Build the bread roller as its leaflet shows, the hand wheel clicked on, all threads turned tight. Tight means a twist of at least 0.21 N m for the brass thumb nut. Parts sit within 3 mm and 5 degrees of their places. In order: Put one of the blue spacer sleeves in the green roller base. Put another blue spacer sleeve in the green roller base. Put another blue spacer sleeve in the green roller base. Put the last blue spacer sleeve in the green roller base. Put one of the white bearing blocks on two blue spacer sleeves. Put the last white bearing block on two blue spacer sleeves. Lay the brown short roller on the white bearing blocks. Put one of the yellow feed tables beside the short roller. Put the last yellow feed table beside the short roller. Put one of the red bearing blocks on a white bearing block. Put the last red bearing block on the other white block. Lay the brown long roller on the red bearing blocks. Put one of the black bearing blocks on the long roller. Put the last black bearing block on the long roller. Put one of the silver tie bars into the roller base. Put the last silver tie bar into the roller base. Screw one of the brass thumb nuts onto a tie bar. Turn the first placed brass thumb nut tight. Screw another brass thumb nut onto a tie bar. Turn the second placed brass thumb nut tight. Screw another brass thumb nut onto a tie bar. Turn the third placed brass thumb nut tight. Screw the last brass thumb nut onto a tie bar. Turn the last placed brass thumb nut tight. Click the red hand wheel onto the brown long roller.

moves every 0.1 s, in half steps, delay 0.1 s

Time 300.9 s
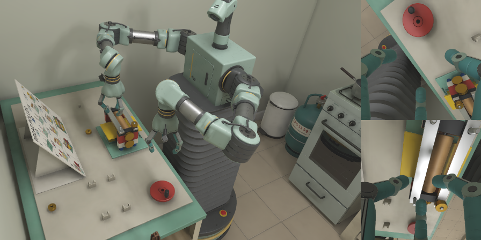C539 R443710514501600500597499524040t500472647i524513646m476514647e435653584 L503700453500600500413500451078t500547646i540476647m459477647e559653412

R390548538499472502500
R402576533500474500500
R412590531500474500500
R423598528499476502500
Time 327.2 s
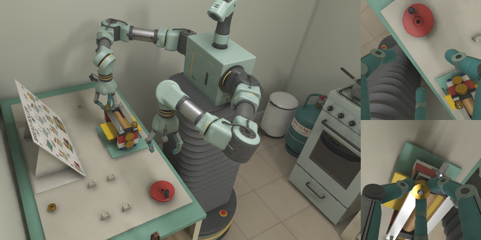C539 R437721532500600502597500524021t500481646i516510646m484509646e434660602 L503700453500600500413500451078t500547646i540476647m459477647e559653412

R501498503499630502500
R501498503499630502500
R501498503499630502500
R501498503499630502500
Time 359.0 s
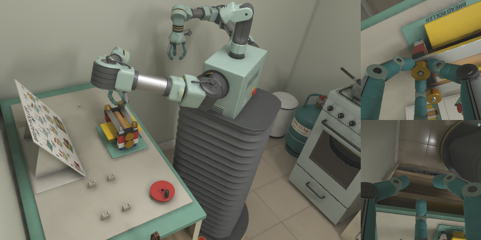C539 R513703634501600501518500402040t500472647i524514647m476514646e574652667 L451720540500600501565500424023t500519647i517491647m483489646e451641472

L501498498500448500500t500503500i502498500m498499500
L501498498500418500500t500504500i502498500m496499500e498506504
L501498498499392502500i502498500
L501498498499374502500m498499500
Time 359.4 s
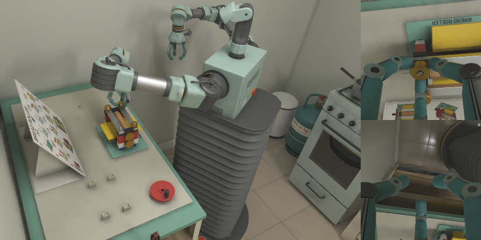C539 R513703634501600501518500402040t500472647i524514647m476514646e574652667 L451720540500600500591500458030t500523647i520489647m480488646e451642472

L503498499500368500500t500502500i502499500
L503498499502368501500
L503496499502368501500
L503496499500368500500
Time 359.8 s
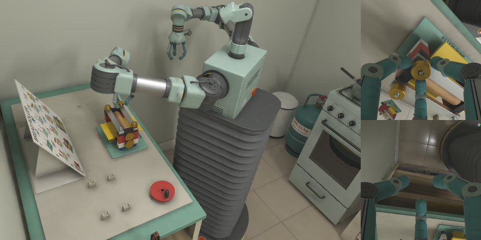C539 R513703634501600501518501402040t500472647i524514647m476514646e574652667 L451720540499600500589501546033t500524647i521488647m479488646e451645471

L501498498500368500500m499500501
L501498498500368500500
L503498499500368500500
L503498499500366500500
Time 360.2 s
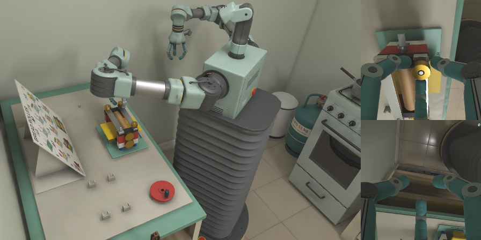C539 R513703634501600501518501402040t500472647i524514647m476514646e574652667 L451720540500600500527500596033t500524647i522488647m478487647e450649471

L503498499500366500500
L501496498500368500500
L501496498500368500500
L501498498500368500500
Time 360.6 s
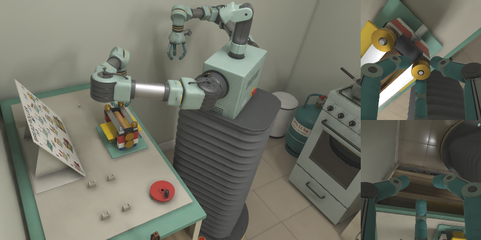C539 R513703634501600501518501402040t500472647i524514647m476514646e574652667 L451720540500600500448500585033t500524647i522488647m478487647e450653470

L503498499500368500500
L503498499500368500500
L503496499500368500500
L503498499500368500500
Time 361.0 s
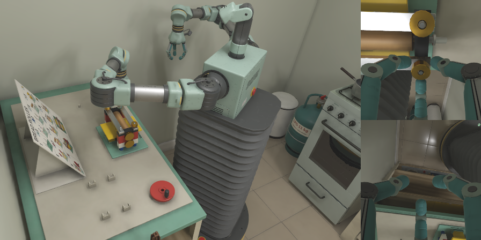C539 R513703634501600501518501402040t500472647i524514647m476514646e574652667 L451720540501600500405500530033t500524647i522488647m478487647e449658470

L503498499500368500500
L503498499500368500500e499520506
L501498498500368500500
L501496498500368500500
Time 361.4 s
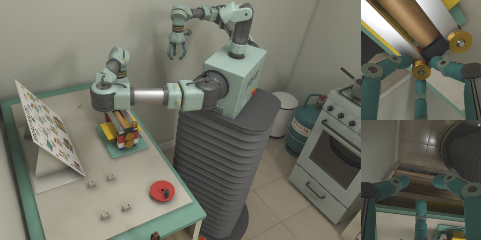C539 R513703634501600501518501402040t500472647i524514647m476514646e574652667 L451720540500600501413501451033t500524647i522488647m478487647e449662469

L501498498500368500500
L502498501500368500500
L502498501500368500500
L503498499500368500500
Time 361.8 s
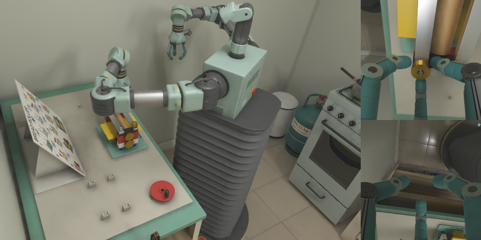C539 R513703634501600501518501402040t500472647i524514647m476514646e574652667 L451720540500600501486501401033t500524647i522488647m478487647e449668470

L503496499500374500500
L503498499500412500500
hold
hold
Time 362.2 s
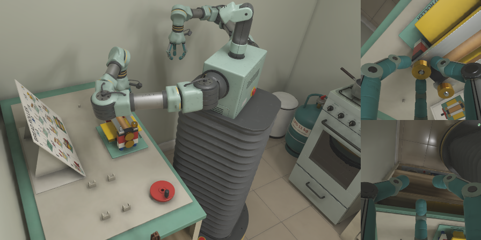C539 R513703634501600501518501402040t500472647i524514647m476514646e574652667 L451720540500600501535501406033t500524647i522488647m478487647e450672470

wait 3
L501496498500500500500
L502498496
L503498495
hold
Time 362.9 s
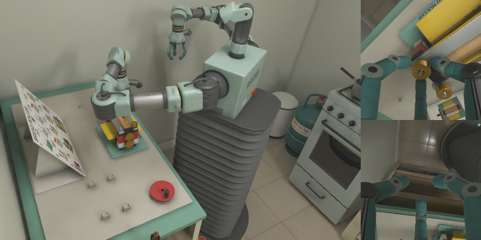C539 R513703634501600501518501402040t500472647i524514647m476514646e574652667 L451720540500600501535501406033t500524647i522488647m478487647e450672470

hold
hold
L502498501500504500500t500496500i495502500m505503500
L502496501500512500500t500495500i494503500
L502496501500530500500t500495500m505503500
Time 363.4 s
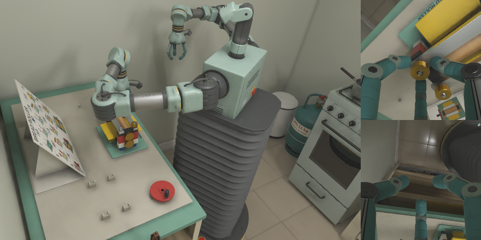C539 R513703634501600501518501402040t500472647i524514647m476514646e574652667 L451720540500600501533501406029t500522647i520489647m480489647e450672470

L501496498500552500500t500495500i494503499m506503499
L501498498500580500500t500499500i497502499m503501499
L503498499500604500500t500495497i493505496m508504496
L503498499500620500500t500491495i488509493m513506493
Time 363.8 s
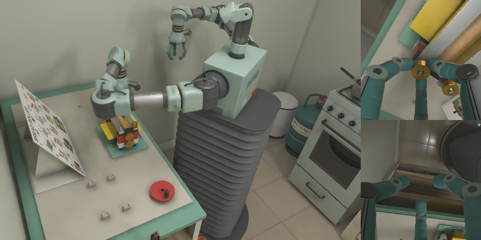C539 R513703634501600501518501402040t500472647i524514647m476514646e574652667 L451720540500600500498500400024t500520647i517489648m482491648e449668470

L501498498500626500500t500492496i490508494m512505494
L501496498500626500500m511504495
L501496498500626500500t500493497
L501496498500626500500
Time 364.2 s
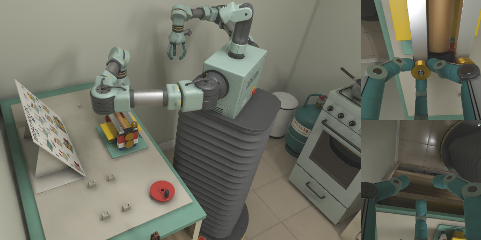C539 R513703634501600501518500402040t500472647i524514647m476514646e574652667 L451720540500600500429500430022t500519646i516490647m483491647e449663470

L501496498500626500500
L501496498500626500500
L501496498500626500500
L501496498502628501500t500492497i489509494m512505495
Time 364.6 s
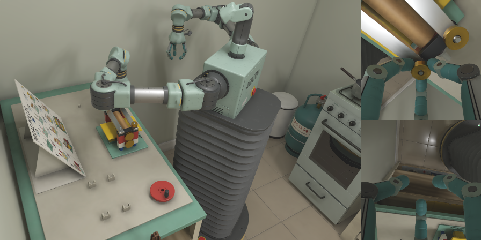C539 R513703634501600501518501402040t500472647i524514647m476514646e574652667 L451720540500600500400500500022t500519646i516490647m483491647e449659470

L501496498502628501500i490509494m511505495
L501496498500628500500i489510493m513506494
L501496498500626500500t500493497i490509495m512505495
L501496498500626500500i491508495m511504495
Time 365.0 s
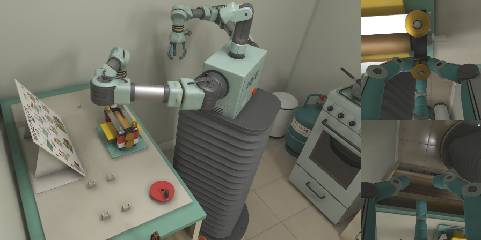C539 R513703634501600501518501402040t500472647i524514647m476514646e574652667 L451720540500600500437500578022t500519646i516490647m483491647e450654470

L503496499500626500500t500492496i490509494m512505494
L503496499500626500500t500491496i488510493m514506493
L503496499500626500500t500490495i487511492m515507492
L501496498500628500500t500493497i491509495m510504495
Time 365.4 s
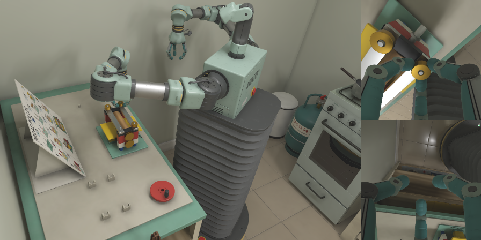C539 R513703634501600501518501402040t500472647i524514647m476514646e574652667 L451720540500600499510501600021t500519646i516490647m483491647e450650471

L501496498500628500500
L503496499500626500500i491508495m510504496
L503496499500626500500
L503496499500626500500
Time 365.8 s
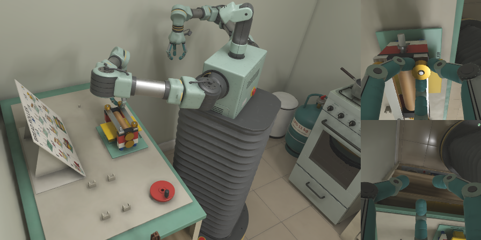C539 R513703634501600501518501402040t500472647i524514647m476514646e574652667 L451721540499600500571501571022t500519646i516491647m483491647e450647471

L503496499500628500500
L503496499500628500500
L503496499500626500500
L503496499500626500500
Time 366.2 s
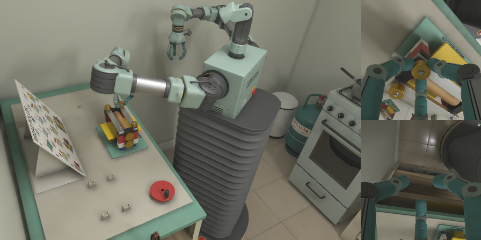C539 R513703634501600501518501402040t500472647i524514647m476514646e574652667 L451721540499600500600501500022t500519646i516491647m483491647e451644472

L503496499500626500500
L503496499500628500500
L503498499500620500500
L503496499500584500500
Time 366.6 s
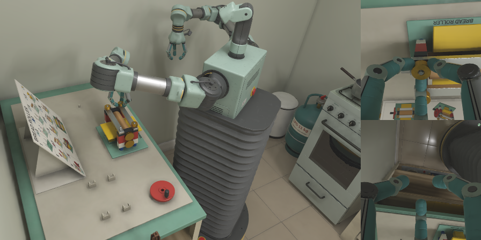C539 R513703634501600501518501402040t500472647i524514647m476514646e574652667 L451721540500600501564501423022t500519646i516491647m483491647e451641472

hold
hold
hold
hold
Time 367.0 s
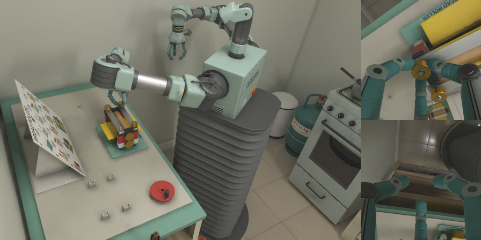C539 R513703634501600501518501402040t500472647i524514647m476514646e574652667 L451721540500600501550501413022t500519646i516491647m483491647e452641472

hold
L503496499500496500500t500494498i493506496m507504497
L503496499500488500500t500498499i498502499m502501499
L503496499500470500500t500501500i501500500m499500500
L504498497500450500500t500502500i502499500m498499500
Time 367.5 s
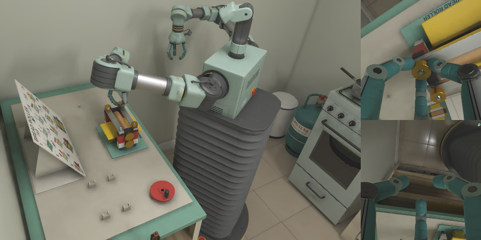C539 R513703634501600501518501402040t500472647i524514647m476514646e574652667 L451720540500600501559501419025t500521647i518491647m482490647e451641472

L504498497500420500500t500503500i503498500m497499500e498506504
L501498498500394500500t500504500i503497500m497498500
L501498498500378500500t500502500i504497500m497498500
L501498498500374500500t500501500i502498500
